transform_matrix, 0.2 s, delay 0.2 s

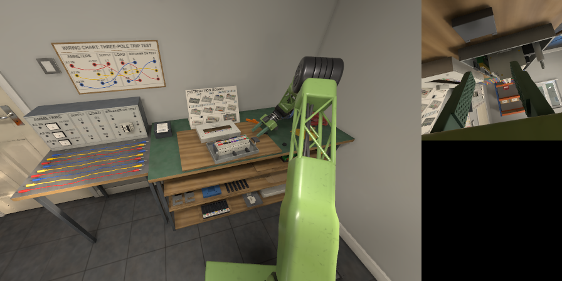R 891 -54 83, -28 71 -64, -93 -36 0, 55. Base. Head 3 38. Camera 26 199 694, 78 4 -62, 6 -100 0
matrix: 0.234 -0.932 -0.276 0.891 -0.599 -0.362 0.714 -0.054 -0.766 -0.002 -0.643 0.083; gripper: 0.055
base: 0.000 0.000 0.000
head: 0.056 0.671

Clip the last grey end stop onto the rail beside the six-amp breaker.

matrix: 0.182 -0.934 -0.308 0.901 -0.468 -0.358 0.808 -0.068 -0.865 -0.003 -0.502 0.053
